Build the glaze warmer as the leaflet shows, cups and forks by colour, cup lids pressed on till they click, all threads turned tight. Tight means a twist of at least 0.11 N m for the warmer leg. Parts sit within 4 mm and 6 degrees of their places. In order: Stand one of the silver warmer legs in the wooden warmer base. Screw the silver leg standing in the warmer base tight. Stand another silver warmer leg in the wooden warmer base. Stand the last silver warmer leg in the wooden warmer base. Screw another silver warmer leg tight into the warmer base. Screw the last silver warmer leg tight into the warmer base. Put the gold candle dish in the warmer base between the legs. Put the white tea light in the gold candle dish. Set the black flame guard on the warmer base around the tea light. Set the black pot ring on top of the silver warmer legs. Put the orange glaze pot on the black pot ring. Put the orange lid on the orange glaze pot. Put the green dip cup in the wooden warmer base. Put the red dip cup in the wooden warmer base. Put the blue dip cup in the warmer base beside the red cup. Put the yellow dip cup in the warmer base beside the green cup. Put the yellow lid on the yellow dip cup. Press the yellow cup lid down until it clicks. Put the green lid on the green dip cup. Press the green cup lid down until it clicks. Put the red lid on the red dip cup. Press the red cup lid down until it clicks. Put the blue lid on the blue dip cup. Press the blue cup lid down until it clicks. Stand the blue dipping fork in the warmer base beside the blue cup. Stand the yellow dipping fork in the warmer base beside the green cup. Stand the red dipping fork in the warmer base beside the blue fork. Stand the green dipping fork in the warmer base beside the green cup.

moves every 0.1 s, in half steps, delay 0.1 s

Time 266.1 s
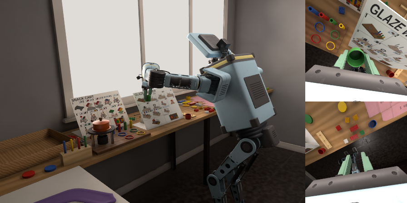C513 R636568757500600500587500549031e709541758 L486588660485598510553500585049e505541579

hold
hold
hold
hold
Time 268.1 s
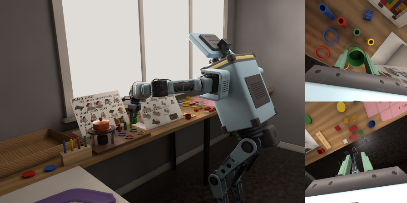C513 R637568758500600500587500549031e710541759 L459623637484598508544500590049e508554568

hold
hold
hold
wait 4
L501518496
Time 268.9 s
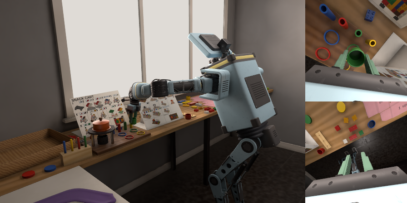C513 R638568758500600500587500549031e710541759 L459623637484598508544500590049e508554568

L501534490
L501542490
L500540494
L500534497499498499500
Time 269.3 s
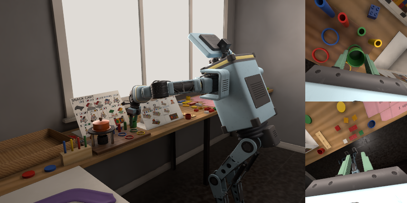C513 R638568758500600500587500550031e710541759 L459630635484598508544500590049e508556568

L501524499
L500518500500500500500
L500516500
L500510500
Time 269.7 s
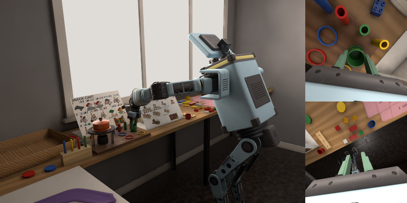C513 R638568758500600500587500549031e710541759 L459636635484598508544500590049e508558569

hold
hold
L500502500500500500510
hold
hold
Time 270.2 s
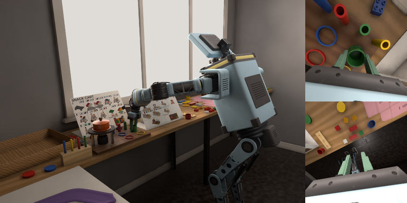C513 R638568758500600500587500549031e710541759 L459636635484598508544500590054e508558569

hold
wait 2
L500478500
L504458504500502500500
L526446517499508499500e503478491
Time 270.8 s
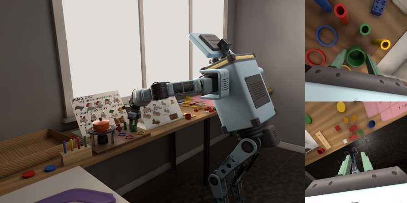C513 R638568758500600500587500549031e710541759 L459635635484598508544500590059e508558569

L550448532497516497503e500478500
L570462546497524497500e497484509
L585480556499530496500
L591496559497532494500
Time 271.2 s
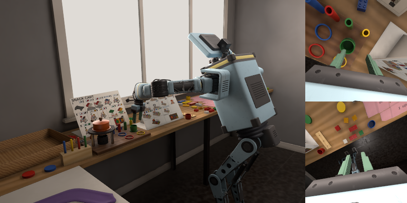C513 R638568758500600500587500549031e710541759 L469624641486599508554500584062e508554569

L591500562496528496500
L592504563496526496500e488496547
L591504562497524497500e489494548
L592504560497524497503e490496555
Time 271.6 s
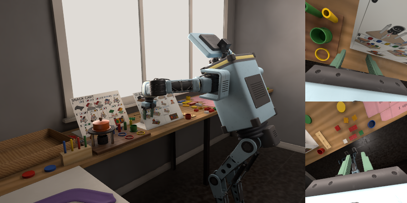C513 R638568758500600500587500550031e710541759 L489624655491599508571501570062e505554576

L592502560497524497500e490498564
L592506560496524496500e492500568
L589504560497524497500e496502575
L588500562497524497500e500498579
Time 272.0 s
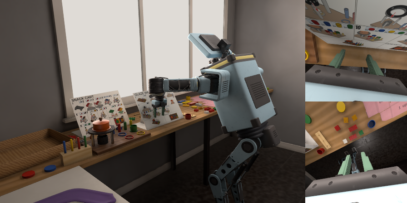C513 R638568758500600500587500550031e710541759 L509625669495600507583501556065e503553590

L591506559497524497500e506502585
L591504559497524497503e510504586
L589502560497524497500e517504593
L591504562496524499500e523504596
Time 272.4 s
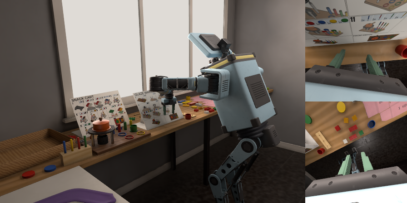C513 R638568758500600500587500549031e710540759 L529625682497600506592500540065e505553609

L591502562496524499500e530504595
L589504560497524497500e536506592
L589504560497524497500
L585504556496524499500
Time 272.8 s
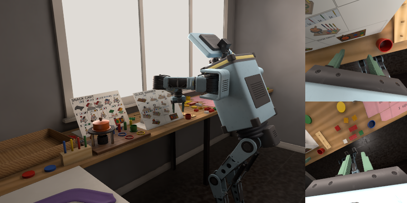C513 R638568758500600500587500549031e710541759 L549626696499600503597500522068e511554630

L579502553497522500500
L562502542499516499500
L543500528500512500500
L520500514500506500500
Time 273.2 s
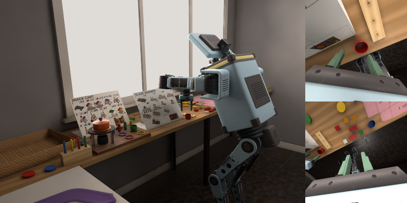C513 R638568758500600500587500549031e710541759 L566627708500600500600500507068e521557647

hold
hold
hold
L500500500
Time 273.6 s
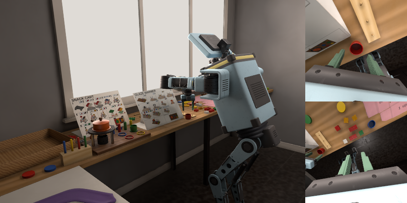C513 R638568758500600500587500550031e710541759 L568627710500600500600500504068e523557649

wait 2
L500520503e504504504
L500540506
L500554503
L500556503
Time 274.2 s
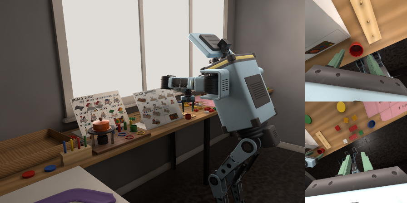C513 R638568758500600500587500549031e710541759 L568631710500600500600500504068e524559650

L501548501
L501532501
L500516500
hold
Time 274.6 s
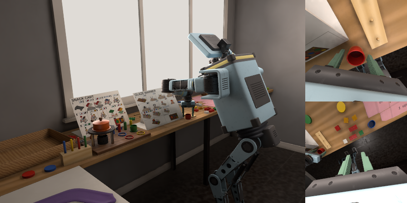C513 R638568758500600500587500549031e710541759 L569641710500600500600500504068e525565651

hold
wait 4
L500500500500500500479
hold
hold
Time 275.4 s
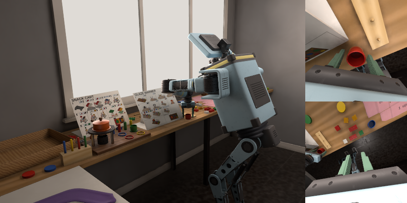C513 R638568758500600500587500549031e710541759 L568642710500600500600500504062e525565650

hold
hold
L500500500500500500497
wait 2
R507518510500500500503 L497480497500496500500
R513538521500502500509 L493460493500492500500e489472492
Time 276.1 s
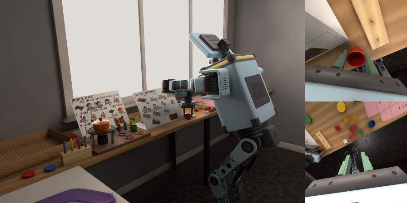C513 R638568758500600500587500550031e710541759 L568642710500600500600500504049e525565650

R520560534 L474446478500488500500e473460473
R526578545500504500507 L456442459500484500500
R529588551 L437452444500478500500
R530592552500504500507 L427470434500476500500
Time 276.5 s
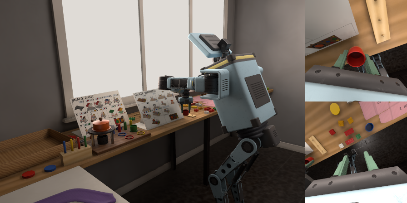C513 R642583766500600500588500547047e716546757 L561630704500600500599500515049e520558644

R530592552 L423484430500476500500e453482414
R530590552501504499507 L423492430499478501500
R530592552 L423494430499480501500
R530590552501504501506 L423496430499482499500
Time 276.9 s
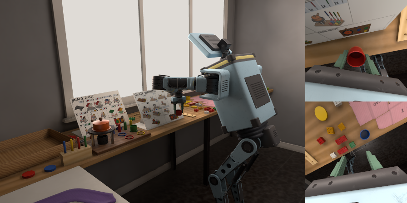C513 R649603778500600500589500545061e722552754 L544626688499600500595500532049e509554625

R530586549501504501500 L422498431499482499500e477494404
R527582547500504500500 L422498428500482500500e485492407
R520564537 L422496428500482500500e491494404
R513542524 L420496430500482500500e497498407
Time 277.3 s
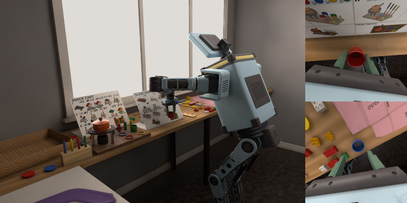C513 R655622789500600499590500543067e723556753 L527626672500600501589500545049e504553604

R507520513503502500500 L423498430499482501500e502498415
R503508503503502500503 L423498430499480501500e507500417
L425496434500482500500e511500424
L430498437500484500500e512502433
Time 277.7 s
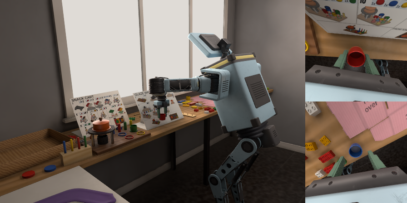C513 R656626791500600500591500542070e722556753 L510625657500600500582500558049e504553584

L446496452500486500500
R500500500 L464500468499490501500
L482498485499496501500
hold
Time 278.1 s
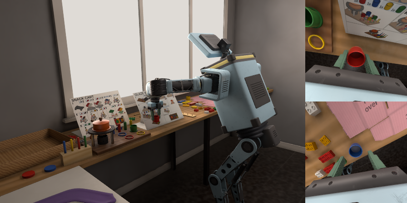C513 R656626791500600501591500542070e722556753 L500625647500600500576500565049e506553572

hold
hold
R497518500
R497538500497500500500
R497552500
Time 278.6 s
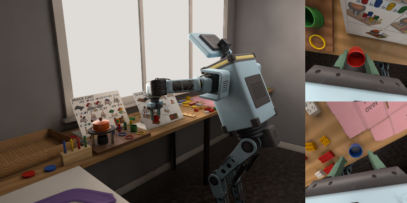C513 R656627791500600501591500542070e722556753 L500625647500600500576500565049e507553572

R500556500
R501548499
R501532499
R500516500
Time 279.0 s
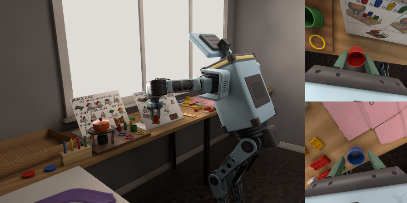C513 R656639791500600499591500542070e719559755 L500625647500600500576500564049e506553572

hold
hold
hold
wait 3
R500500500500500500476
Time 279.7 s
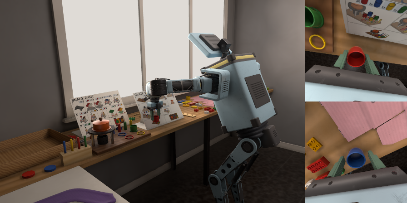C513 R656641791500600499591500542070e719559755 L500625647500600500576500564049e506553572

hold
hold
hold
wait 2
R497480494500496500500
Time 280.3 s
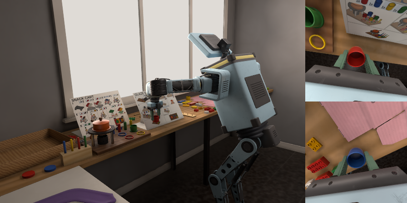C513 R656641791500600499591500542049e719559755 L500625647500600500576500564049e506553572

R491458486500492500500
R481440470500484500500
R471432455500478500500
R464426445500472500500e503482500
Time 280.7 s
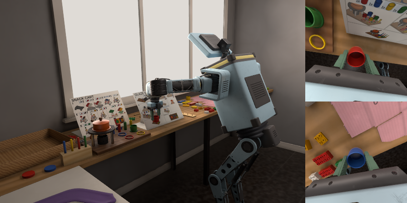C513 R654633787500600499588500548049e721558754 L500625647500600500576500564049e506553572

R461426437500466500500e497480503
R460426432500466500500
R459428428499468499500
R459430431499470499500
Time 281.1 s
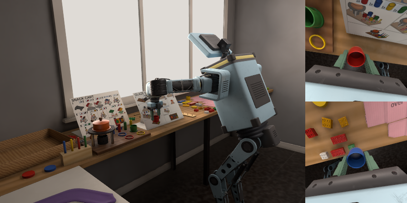C513 R646616774500600500574500567049e720554754 L500625647500600500576500565049e506553572

R461436437499472501500
R470450451499478501500
R480466466499486499500
R489482483499494499500
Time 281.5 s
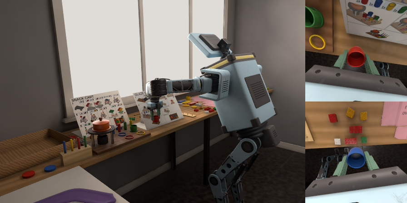C513 R638603760500600500559500581049e715551757 L500625647500600500576500564049e506553572

hold
R500500500
hold
hold
B501502501
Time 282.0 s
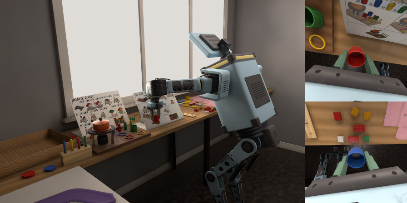C513 R636600758500600500557500582049e713550758 L500625647500600500576500564049e506553572

B502505503
B502509506
B503513509
L499500499 B505517511
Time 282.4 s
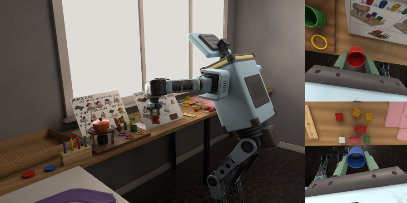C513 R633600757500600500556500583049e710550758 L498624645500600500576500565049e505553570

B506520513
B506523515
B507526517
B508529518
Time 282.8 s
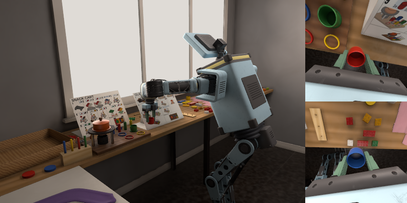C513 R621600752500600500553500585049e698550756 L490624635500600500573500568049e500553560

B508531520
B508533522
B509534523
B510536523
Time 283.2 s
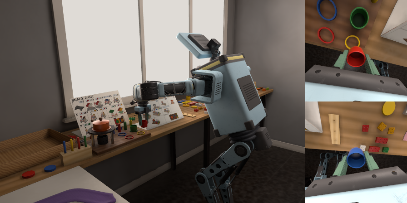C513 R601600744500600500547500588049e678550752 L478624618500600500569500572049e492553545

B510537524
B510538525
B510539525
B510539525
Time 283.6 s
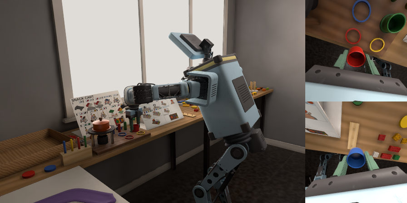C513 R578600732500600500541500591049e654550746 L464624598500600500563500577049e485553525

B510538525
B510537524
B509535523
B509534523
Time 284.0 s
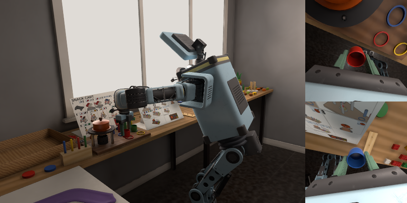C513 R555600718501600500534500594049e630550738 L452625575500600500557500582049e478553505

B509533522
B508531520
B507528518
B507525516
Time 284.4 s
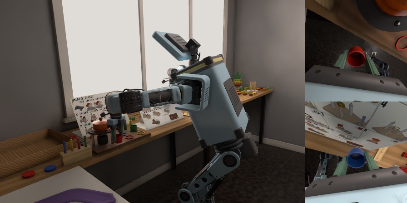C513 R537600704501600500527500596049e610550729 L443625555500600500552500586049e474553486

B506522515
B506519513
B505516510
B503512508
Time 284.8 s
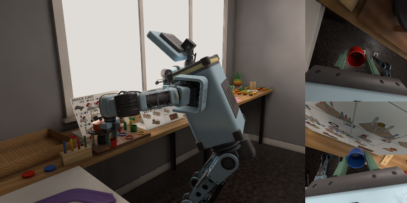C513 R524600694501600500523500597049e596550722 L438625541500600500548500588049e471553474

B502509506
B501505503
hold
hold
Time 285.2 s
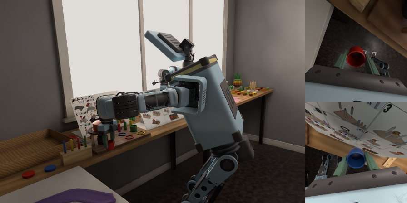C513 R520600689500600500521500598049e591550719 L436625535500600500546500589049e471553468

L505498517
L511500537
L516500558
L521498576
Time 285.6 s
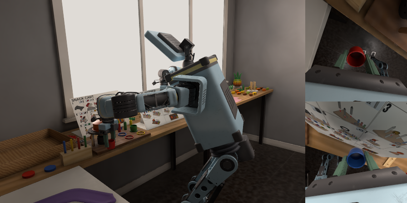C513 R520600690500600500521500598049e591550719 L437624539500600500546500589049e469553471

L526498587
L528500592e461494573
L527500595e464492578
L527498595500498500500e468498583
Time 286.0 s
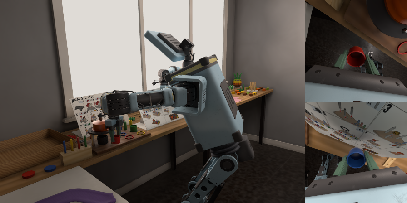C513 R520600690500600500521500598049e591550719 L442624557500600500546500589049e461553485

L527498595e472502588
L526498593e477502590
L526498593e483502588
L528498592e488502590
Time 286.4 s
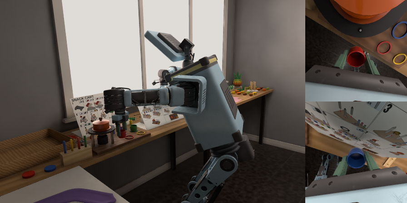C513 R520600690501600500521500598049e591550719 L448624578500600499545501589049e454553504

L526500587e494504583
L524498581e499504579
L518498562e502502560
L513500540e503502542
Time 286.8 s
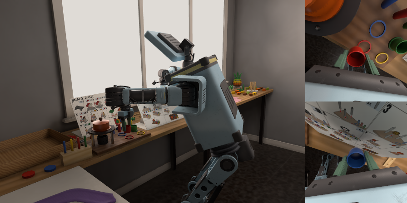C513 R520600690500600500521500598049e591550719 L453624598500600500545501589049e453554522

L506500519
hold
L500500500
hold
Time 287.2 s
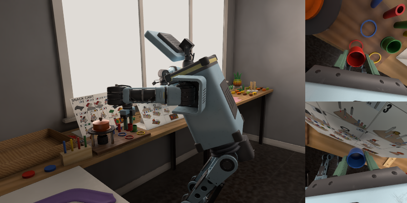C513 R520600690500600500521500598049e591550719 L455624603500600500545500589049e453554528

hold
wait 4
L498518501
L496536502
L496544502499498498500
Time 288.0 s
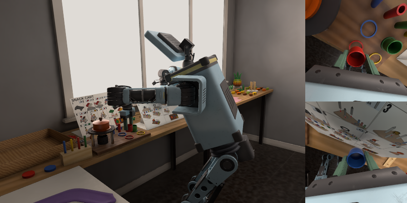C513 R520600690500600500521500598049e591550719 L455626603500600500545500589049e453555528

L496542502
L500534500
L500522500
L500518500
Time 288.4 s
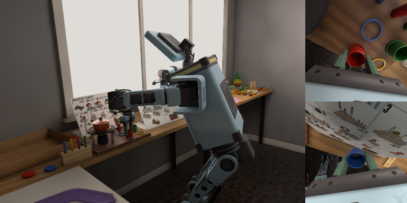C513 R520600690500600500521500598049e591550719 L454634603500600500545500590049e453560529

L500516500
L500510500
hold
hold
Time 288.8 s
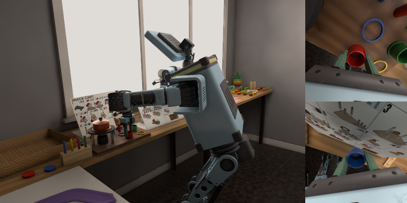C513 R520600690500600500521500598049e591550719 L454637603500600500545500590049e454562529

L500502500500500500509
hold
hold
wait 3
R486504488 L500480500
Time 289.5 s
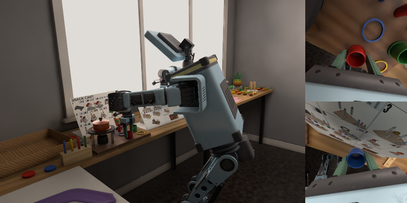C513 R520600690500600500521500598049e591550719 L454637603500600500545500590058e454562529

R471508473 L499456498e498470494
R453514455 L493430490e496454486
R439518443 L486414478500498500500
R430520436 L472422453
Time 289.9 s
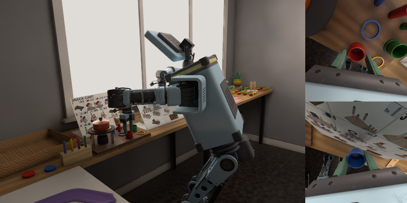C513 R514602684501600500521500598049e582550719 L454628603500600500545500590058e453556528

R426520433 L460438430500498500500
R427522431e400498475 L451460414500496500500
R427520431 L446478408
R425520432 L443492407500498500500e512494417
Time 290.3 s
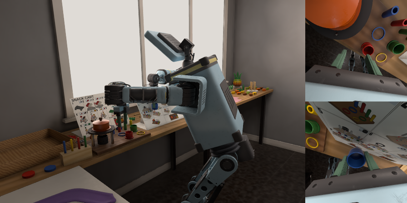C513 R498607670501600500521499598049e560550715 L446614589500600500542500591058e453549513

R426522433 L445500406500498500500e516496424
R426520433 L445502406500496500500
R428520433 L443502407
R427522431 L443514407498496501500
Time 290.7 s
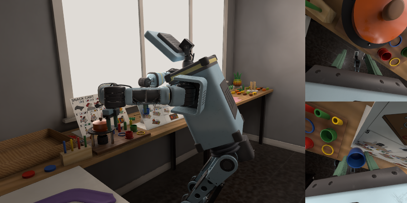C513 R482611655501600500521499598049e540552706 L434613568500600501541499591058e457549495

R425520432e427508435 L447526412
R426520433e432508431 L455546424500498500500
R426522433e437512427 L464562439500496500500
R426524433e441516421 L480560463
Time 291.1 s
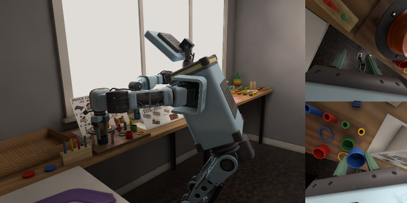C513 R466616640501600500521499598049e523554691 L422619549500600500539500592058e461552483

R427520435e448516418 L492544486
R432520437499498503500e451516414 L497524499
R436520442 L500508500
R451514456
